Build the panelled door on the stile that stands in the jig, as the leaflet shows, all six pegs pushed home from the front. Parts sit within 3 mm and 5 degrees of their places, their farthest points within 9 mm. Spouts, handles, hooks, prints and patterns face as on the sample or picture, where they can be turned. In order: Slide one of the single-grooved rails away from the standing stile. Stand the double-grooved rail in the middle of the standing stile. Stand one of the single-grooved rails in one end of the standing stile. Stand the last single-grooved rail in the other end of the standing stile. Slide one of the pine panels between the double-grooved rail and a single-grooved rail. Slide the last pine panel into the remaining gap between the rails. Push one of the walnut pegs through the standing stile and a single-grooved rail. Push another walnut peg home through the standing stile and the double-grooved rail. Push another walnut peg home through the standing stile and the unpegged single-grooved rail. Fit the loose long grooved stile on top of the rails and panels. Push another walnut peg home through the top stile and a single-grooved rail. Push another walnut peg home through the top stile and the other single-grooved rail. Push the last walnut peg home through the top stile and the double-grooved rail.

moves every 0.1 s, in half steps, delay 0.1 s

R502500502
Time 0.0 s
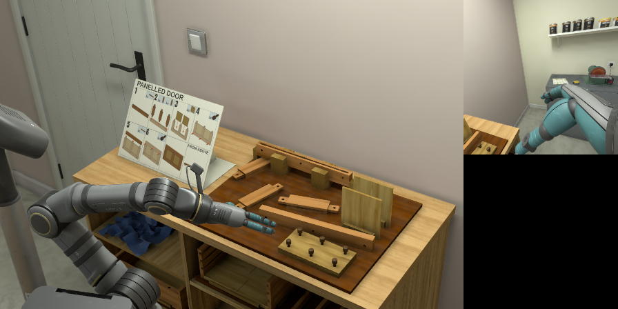C532 R499725535554564555575493434081t513490603i518589604m503590605e384727551

B504500496
B514499487
B528499474
B541497461
B552496450
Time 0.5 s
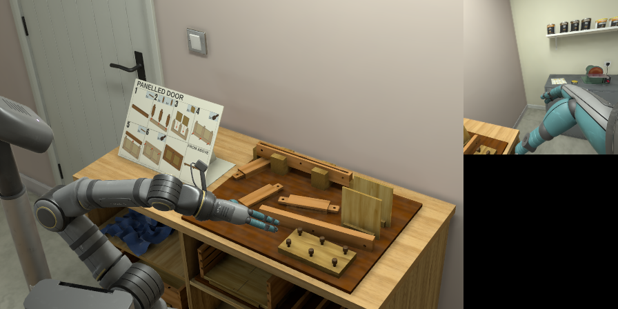C532 R502725538557564552571493430081t513490603i518589604m503590605e387727557

B560495442
B565495437
B567494436
B565494438
B559495444
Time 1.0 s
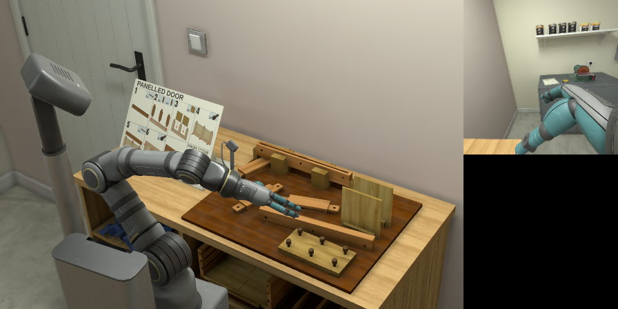C532 R517725551566564539555493417081t513490603i518589604m503590605e408727592

B550497452
B538498463
B525499475
hold
hold
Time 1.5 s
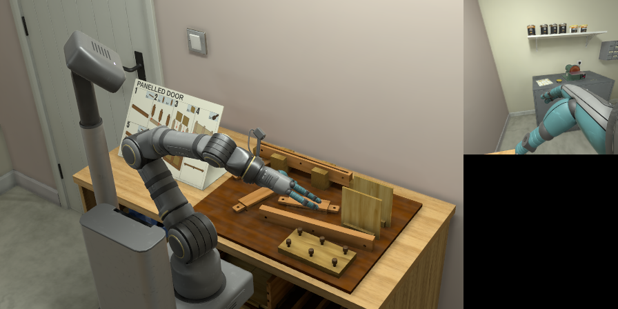C532 R529725557571564529543493410081t513490603i518589604m503590605e428727615

hold
hold
hold
hold
hold
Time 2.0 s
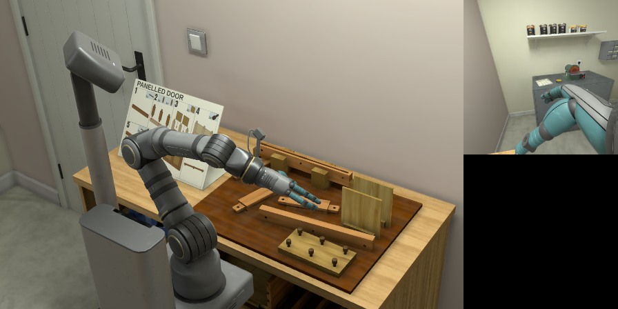C532 R528725556571564530544493410081t513490603i518589604m503590605e429727615

R502498500
R502490500e500490500
R502474500e500474500
R502456500e500458500
R504448500e500448500
R504450500e500448500
R504464502e498460500
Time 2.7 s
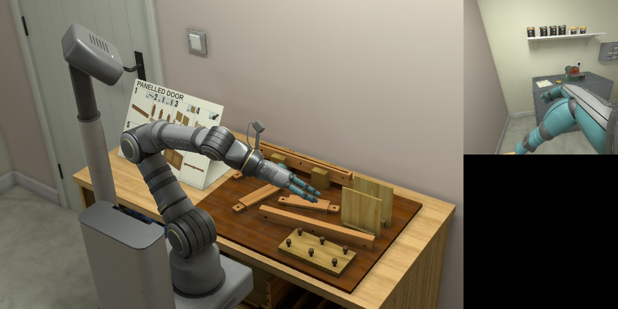C532 R528719556571564530544493410081t513490603i518589604m503590605e429721615

R502482502e498480500
hold
hold
hold
hold
hold
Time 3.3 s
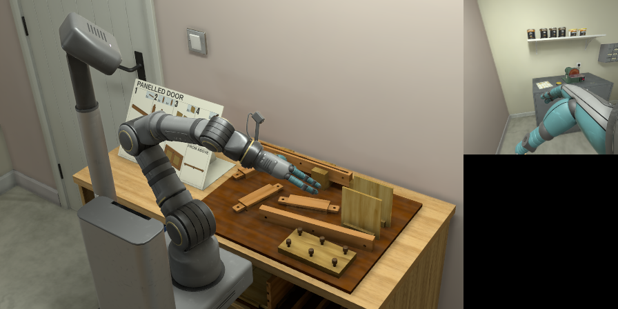C532 R528714556571564530544493410081t513490603i518589604m504590605e428716615

hold
Ri501500500m501500500
Ri502500500m502500500
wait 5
R499502512494494502500
R497506524486488503500m500499500
R494514544478478505500
R491524556472472507500i500499500m500499500
R491532566468468509500t500501500
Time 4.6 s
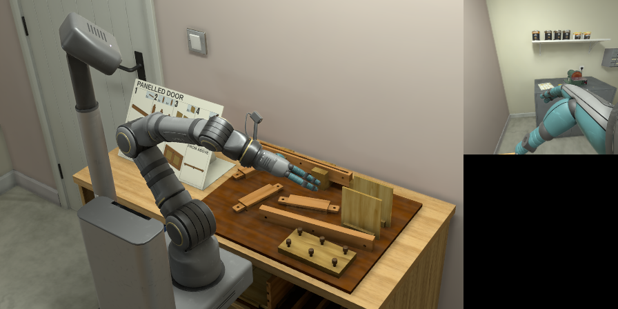C532 R527715560569567529549488414081t513490603i520589604m505589605e426718615

R491534568468466509500t500501500i500499501
R493536570467464511500m500499500
R493536570469464511500t500501501
R493536570471462513500m500499500e465522480
R493536572471462513500i500499500m500498500e469518477
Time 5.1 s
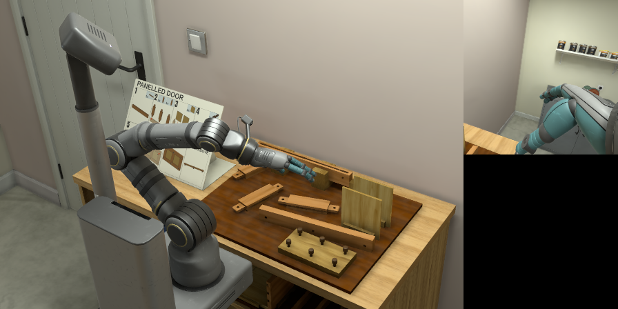C532 R524723574557578528570473433081t513491603i520588605m505588605e416725612

R493536572473462513500m500499500
R493536572473462513500t500501500i500499500m500499500
R491538572475460515500m500499500
R491538574477460515500t500501500i500499500
R491538574479458515500m500499500
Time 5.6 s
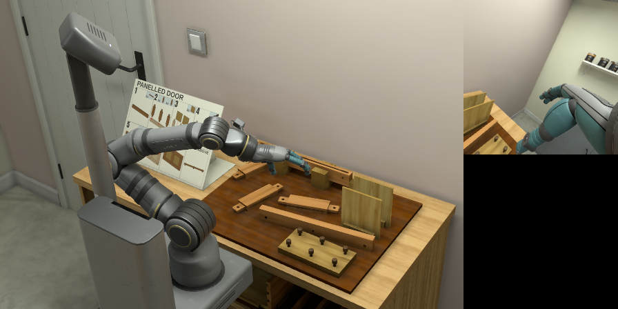C532 R522731589541588524587470462081t513493604i520586605m505587605e409728606

R493538576479458515500t500501500m500499500e492486462
R493540576481456515500m500499500e501484478
R492540578481456515500t500501500i500499500m500498500e508486496
R492540578483456515500e510484502
R490542580485456515500t500501500i500499500e514482503
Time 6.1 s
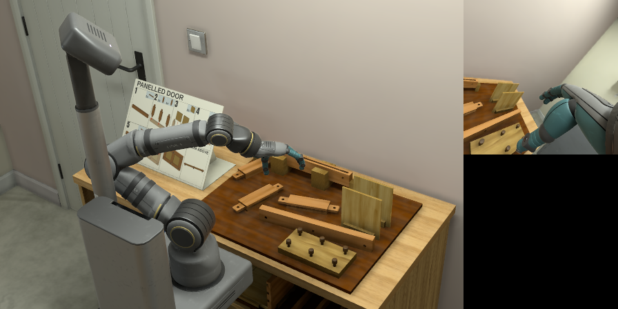C532 R519740605524595520597476495079t513494604i520585605m505585605e408726600

R490542580487456513500e516482505
R490544580489454514500t500501500i501499500m500499500e518478503
R490544582491454512500e522472499
R490544584491454512500t500501500i500499500m500498500e526468499
R490544584493454512500e530466499
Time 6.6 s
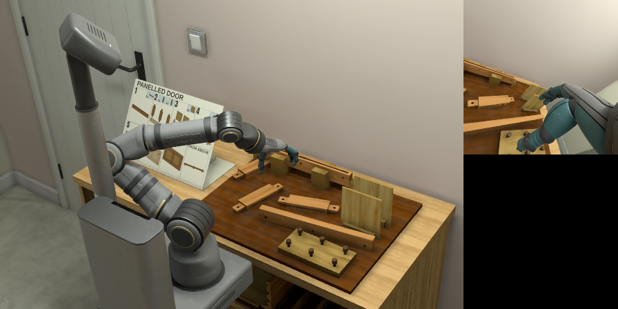C532 R516749622508598515595487530076t513495604i520583605m505584605e411722601

R490544584495452512500t500502500i500499500e536458494
R488546586498452510500
R488546586498452508500i500498500m500499500
R488546586500452506500
R490546586500452504500t499501500m500498500
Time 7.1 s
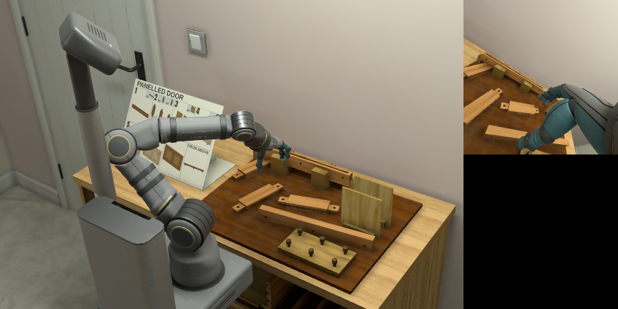C532 R512759641496599511579496561072t513497604i520582605m505582605e419713599

R488546586502452502500e579446484
R488548586502452500500t500501500i500499500e589450486
R488548586504452498500e601454487
R488548586504452498500t500502500i500499500m500499500e617458481
R488544580504454496500e621466481
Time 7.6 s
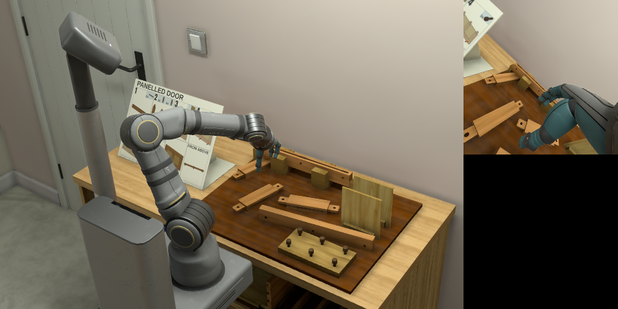C532 R509770659491599509552498585069t513498604i520580605m505580605e436701595

R489536576504458494500e604480497
R489532574504458492500i500499500m500499500e567500533
R488534578506458490500e529520571
R488542580504456490500t500501500i500498500m500498500e510536595
R488548582505454488500
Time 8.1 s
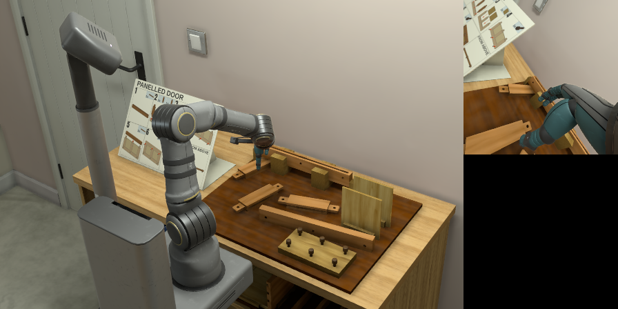C532 R506778676492599508522494597067t513500604i520579605m505579605e454698599

R486548581505454486500t500501500m500498500
R486548581505454484500
R484546579505456482500t500501500i500499500
R484546579503456482500e499564576
R484546577503456480500t500502500i500498500m500499500e493570574
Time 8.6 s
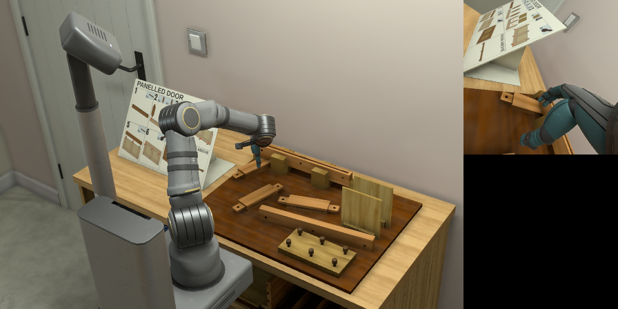C532 R502788693500600509487491599064t513501604i520577605m505577605e456709618

R486544577503456478500e489578572
R485544573503458476500m500498500
R487542567501458476500m500499500
R488540549501464478500e498560538
R495532528499470480500e495546528
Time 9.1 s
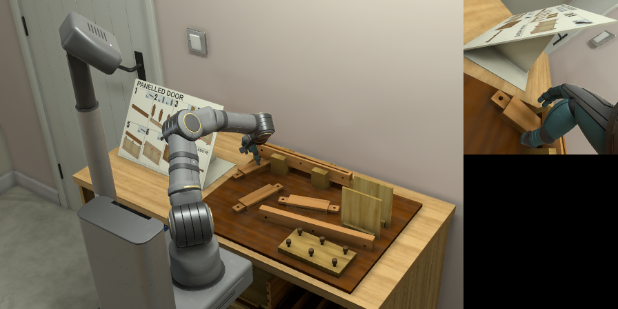C532 R499798710513598512455495589060t513503604i520576605m505575605e455724633

R498522510501480486500e491528516
hold
hold
R502500498
R502500498500500500500
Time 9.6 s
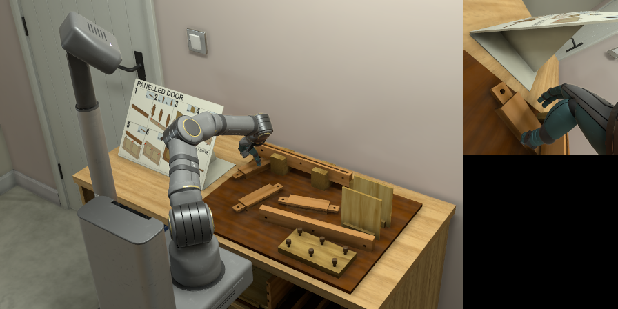C532 R498802714520597514442500582060t513503604i520576605m505576605e454730636

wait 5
R502496498
hold
hold
hold
R500510492
R501522486
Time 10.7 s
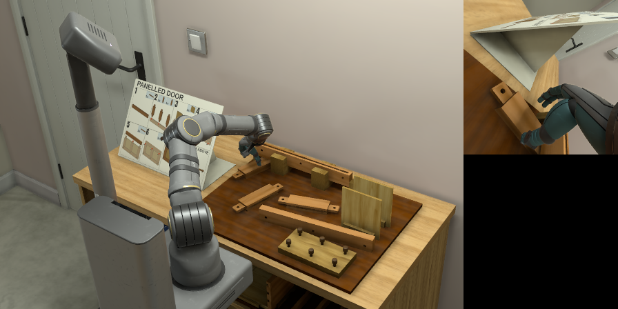C532 R499802714520597514442500582060t513503604i520576605m505576605e454730636

R501534486
R500536492
R502528498
R502516498t500504500i500496500m500497500
R502506498t500506500i500494500m500495500
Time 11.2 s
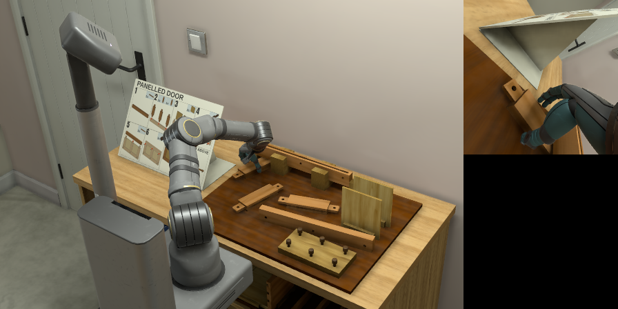C532 R498808712520597514442500582060t513503604i520576605m505576605e454732637

R500502498t500506500i500494500m500495500
Rt500506500i500494500m500495500
Rt500505500i500494500m500495500
R502500500t500505500i500495500m500495500
Rt500504500i500495500m500495500
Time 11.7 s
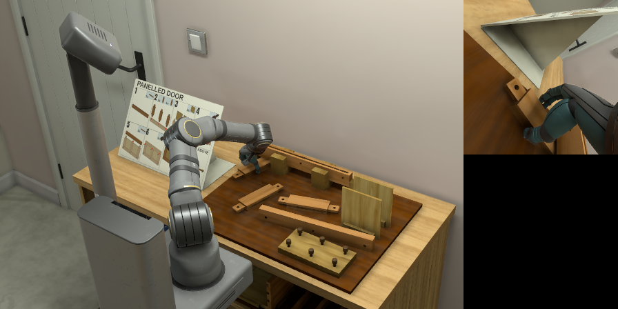C532 R498809712520597514442500582045t513511604i520567605m505569605e454732637

Rt500499500i500501500m500495500
R500498496t500505500i500498500m500498500
R493496488t501516498i500494499m500495498
R481494479t502526495i499488498m500490497
R469494467t502526494i499488498m500488497
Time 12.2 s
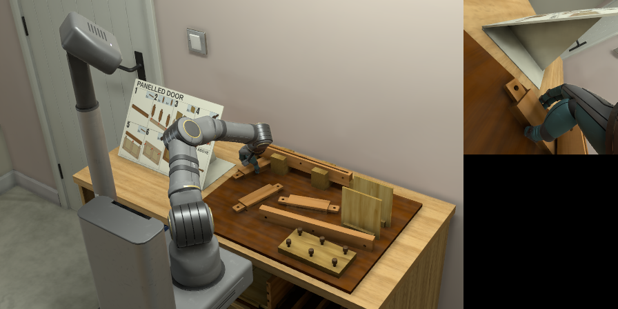C532 R498809711520597514442500582039t513513604i520564605m505565605e453732637

R460496458t502526493i499486497m500486496
R456498452
R454498452
R454498450500498500500i498487498
R454498446500496500500
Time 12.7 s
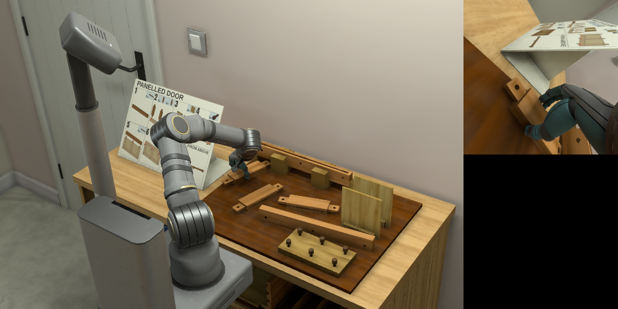C532 R489809702520597515442500582038t513514604i521564605m506565605e446725632

R457498438500490500500
R459498432498484502500e488460461
R461498426498478500500
R463498424498474500500
R463496424500474500500
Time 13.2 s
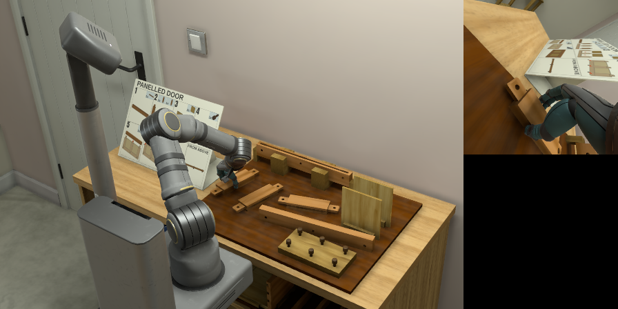C532 R479808688519597517434500575038t513514604i520564605m505565605e442717624

R467498426500474502500
R473502441500482502500
R482508459498488502500
R491508478
hold
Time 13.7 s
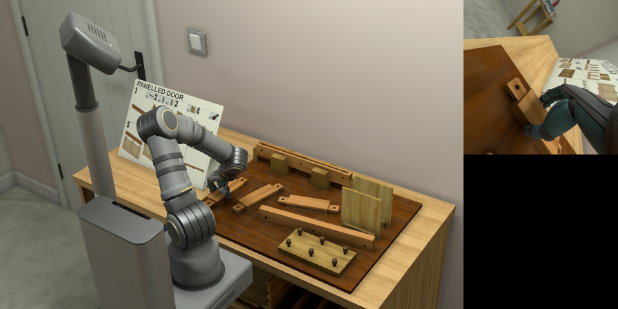C532 R473809675516597519424500565038t513514604i520564605m505565605e441711617

hold
R502500500500500500500
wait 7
Rt501513498i499493499m500493499
Rt500499500i500499500m500499500
Ri500501500m500501500
Rt500499500i500502500m500502500
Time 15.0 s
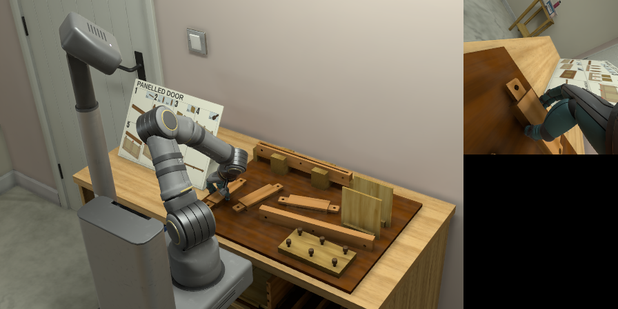C532 R473809675516597519424500565040t513513605i520564605m505565605e441711617

Rt500499500i500503500m500503500
R502500500t500498500i500503500m500503500
Rt500492500i500508500m500508500
Rt500492500i500508500
Rm500505500
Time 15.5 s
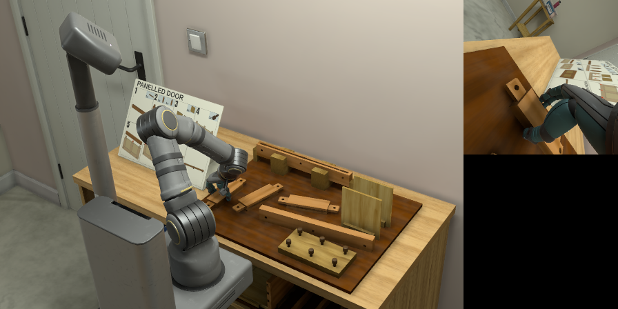C532 R473809675516597519424500565052t513507605i520571605m506572605e441711617

hold
Rt500499500
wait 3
R502498500
hold
R502488500
R502470500
R504444496504504500500
R510416492512510501500e524444421
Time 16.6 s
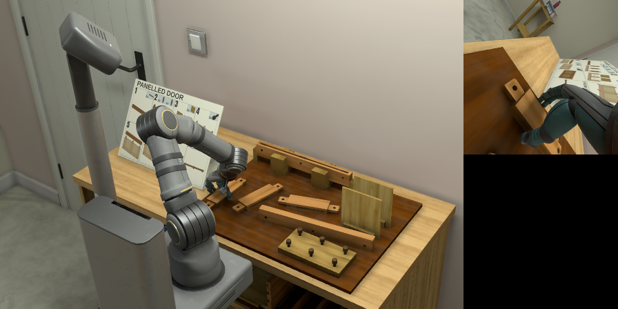C532 R473808675516597519424500565060t513503605i520575605m506575605e441710616

R517404487520518503500
R523406483526522503500
R529420479526526507500e545454392
R535426476526528509500e500478422
R541426476525530513500
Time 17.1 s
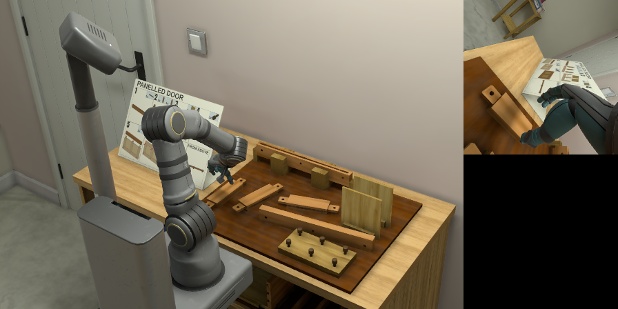C532 R476789673517594530432489573060t513503605i520575605m506575605e449698595

R559438483515526519500
R579464490501518526500
R582498498485506527500
R572520505479498521500e713504436
R556530511479494515500e688528452
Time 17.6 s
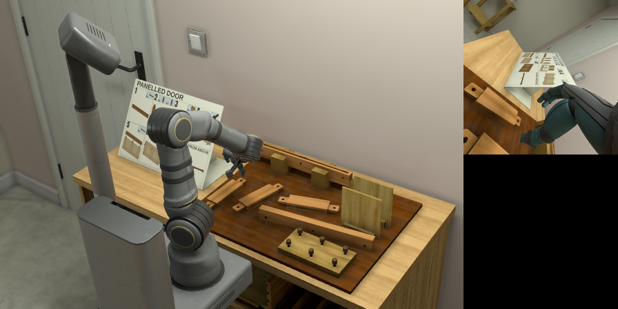C532 R488780669508594533448476582060t513503605i520575605m506575605e458695587

R547546514473490513500
R549560518465488514500
R551570516459486516500
R547574516455486516500
R538572512461488512500
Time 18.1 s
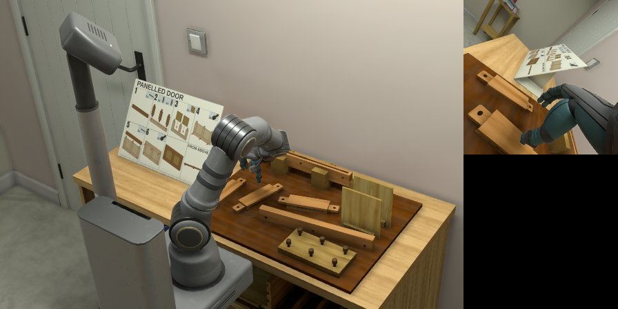C532 R499789672495599513444486582060t513503605i520575605m506575605e492704586

R526564507468490509500
R514546503480494503500
hold
R502506500
R500500500500500500500
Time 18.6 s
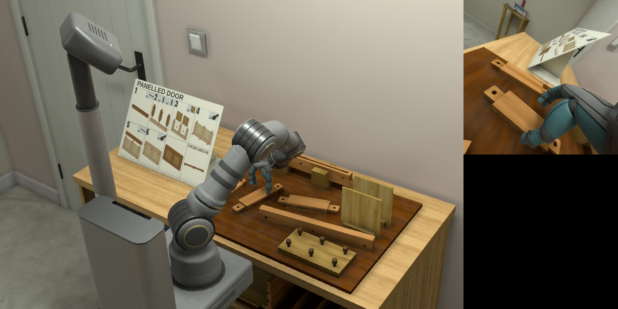C532 R504802673488599491439500579060t513503605i520575605m506575605e501714598

hold
hold
R500498500
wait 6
R500498500
hold
hold
hold
R500516500
R500530500
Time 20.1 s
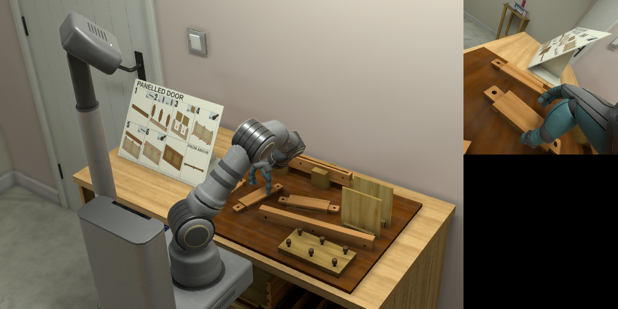C532 R504802673488599491439500579060t513503605i520575605m506575605e501714598

R500540500
R500536500
R500526500
R500514498t500502500i500497500m500497500
R502506498t500504500i500495500m500495500
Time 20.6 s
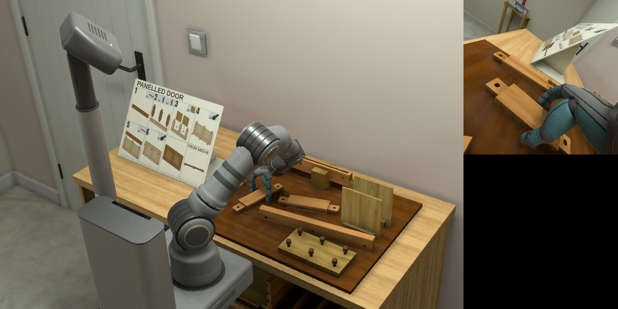C532 R504809673488599491439500579060t513503605i520575605m506575605e504717599

R502504500t500504500m500495500
R502502500t500504500i500495500m500495500
Rt500504500i500495500m500495500
Rt500504500i500495500m500495500
Rt500504500i500495500m500495500
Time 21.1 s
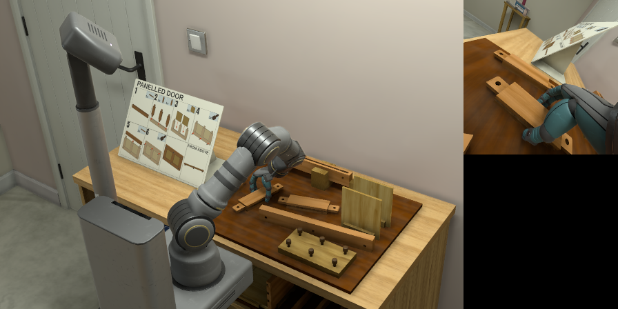C532 R504810673488599491439500579047t513509605i520567605m506567605e504718599

Rt500504500i500495500m500495500
Rt500504500i500495500m500495500
R500494500t500501500i500499500m500499500
R500472500t500511499i499496499m500496499
R502448500500500498500t501521496i499491498m500492497
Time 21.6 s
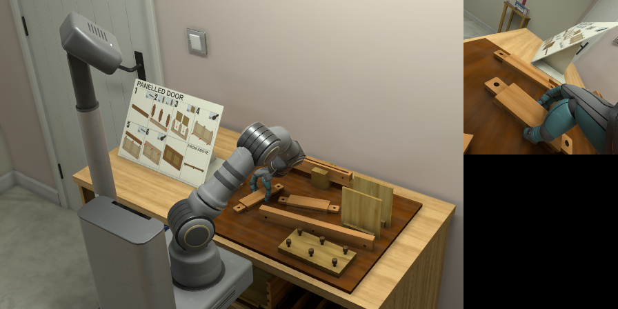C532 R504809673488599491439500579041t513510605i520564606m506563606e504718599

R506428504499506488500t502527494i499487498m499488496
R508426508497510478500i499488497
R509438512496516466500t502526494i499485497m499486496
R513454515492516460500
R515466517490516458500
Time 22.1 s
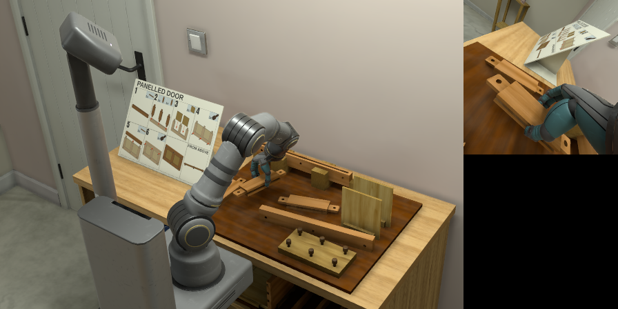C532 R506796674502599489445510583037t513513604i520562605m505562605e495709597

R515472519490514456500
R515474519492514456500
R515474517492512456500
R517472519490510456500
R519470519490506454500
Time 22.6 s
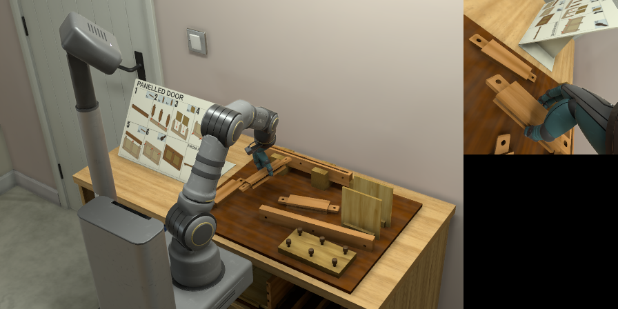C532 R510790677532593481461531586037t513513605i520562605m505562605e483703600

R521470521490502452500
R523468521490500452500
R525468523492496454500
R527466523494490454500
R529466523498484456500
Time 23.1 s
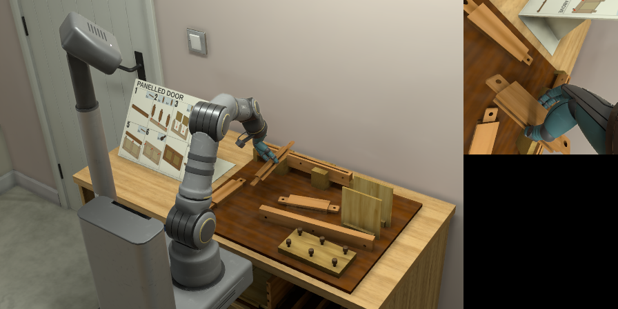C532 R515783682561575475475548584037t513513605i520562605m505562605e475702604

R531464523502478458500
R531464523506472464500
R531464521511466470500
R531466519517464477500
R531470515521462481500
